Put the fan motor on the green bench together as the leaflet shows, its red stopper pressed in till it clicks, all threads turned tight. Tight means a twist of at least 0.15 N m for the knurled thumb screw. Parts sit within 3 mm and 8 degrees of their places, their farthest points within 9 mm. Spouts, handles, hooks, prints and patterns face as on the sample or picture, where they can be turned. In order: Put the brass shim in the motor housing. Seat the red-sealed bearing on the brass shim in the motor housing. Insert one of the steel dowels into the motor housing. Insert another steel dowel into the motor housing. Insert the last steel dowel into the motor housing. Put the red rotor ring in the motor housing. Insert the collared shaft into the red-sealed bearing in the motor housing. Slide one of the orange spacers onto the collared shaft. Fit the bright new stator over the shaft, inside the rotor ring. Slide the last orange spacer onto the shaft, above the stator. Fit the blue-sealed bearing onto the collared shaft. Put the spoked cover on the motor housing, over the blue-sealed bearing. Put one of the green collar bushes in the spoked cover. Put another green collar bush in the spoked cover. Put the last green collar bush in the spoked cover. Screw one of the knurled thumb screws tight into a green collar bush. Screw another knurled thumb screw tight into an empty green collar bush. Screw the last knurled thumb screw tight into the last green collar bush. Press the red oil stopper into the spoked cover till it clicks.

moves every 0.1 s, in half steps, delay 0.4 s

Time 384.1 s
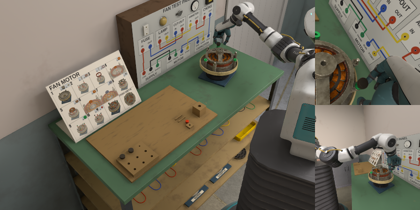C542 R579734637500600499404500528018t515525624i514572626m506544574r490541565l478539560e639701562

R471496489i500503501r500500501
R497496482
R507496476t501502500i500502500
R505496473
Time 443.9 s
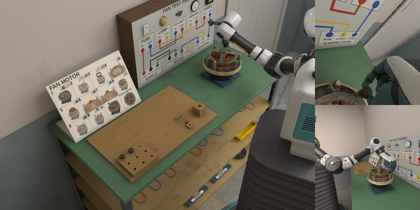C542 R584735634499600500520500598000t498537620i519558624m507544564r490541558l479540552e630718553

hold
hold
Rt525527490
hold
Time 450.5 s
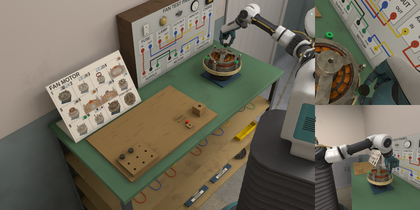C542 R586735634500600501407500535008t514530624i515564626m506543574r490541566l479539559e656698562

R504494498500586500500t516532486i505467484m500500497r500500497l500500498
R507494497501586498500t519533485m500500497l500500498
R505494496501572498500t523534485i504471485m500500497r500501497l500500498
R503492495501552498500t527534485i504473486m500500497l500501498
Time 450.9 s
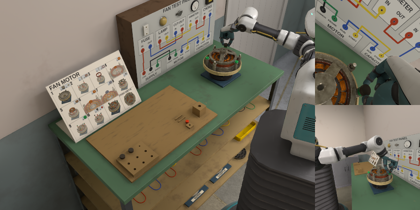C542 R586735633500600500436500577004t506534623i517563625m506543570r490541562l479539555e661699560

R501492494501536498500t530534485m500501498r500501498
R501492494500530500500t531534484m500501498l500501499
R500492493500530500500
R500494496500496500500m500501499r499501499l500501499
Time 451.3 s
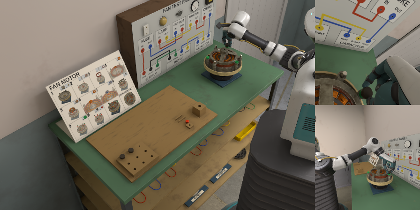C542 R586735633499600500482500598002t498534622i518558624m506543566r490540559l479540553e646713556

hold
hold
hold
R499494494
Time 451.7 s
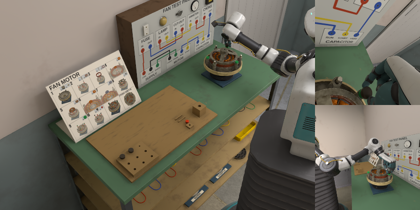C542 R587735634499600501510499599000t497536621i518557624m506544563r490542557l478541551e638717554

Rt524529489i503477489r500501500
Rt511510499i500491497
Rt500499500i500501500r500499500
Rt502497500i501503500r500499500
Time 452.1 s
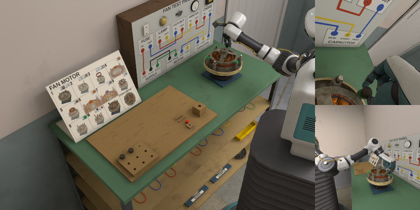C542 R587735634499600501503499600001t498535621i518558624m506545563r490542556l478542551e641716554

Rt502495500i500505500
Rt511489503i499509501m500499505r500499502l500500503
Rt515490504i498510501m500499506r500499506l500499503
Rt514495503i498506501m500500506r500500505l501498506
R501498498500496500500t509500501i499500500m500500506r500499503l500499503
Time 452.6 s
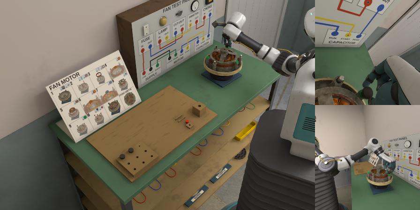C542 R586735633499600501503499600004t495534620i518560624m506545563r490542556l478542551e640716554

R501496498501468498500i499498500m500499505r500500502
R501496498501434498500m500500502r500500502l500500502
R502496497500412500500t501501500m500500502r500501503
R502494497500406500500t501501500r500500502
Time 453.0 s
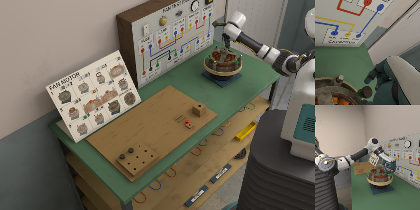C542 R587735633499600501504499600019t510523624i516570625m506544568r490541561l478540554e640716554

R499494497502412501500r500500502l501500501
R499494497502418501500l501500501
R498496499500422500500r500499501
R500494500500422500500l500499501
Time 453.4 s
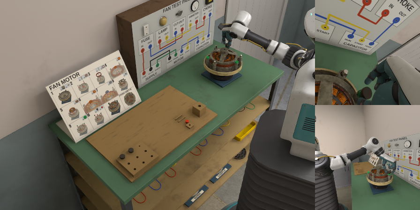C542 R587735634500600501466499594017t514525624i515569625m506544573r490541564l478540557e654708558

R498496499499428502500t499501500
R499496497502452501500
Rt498502500
R499496497500496500500t498504500
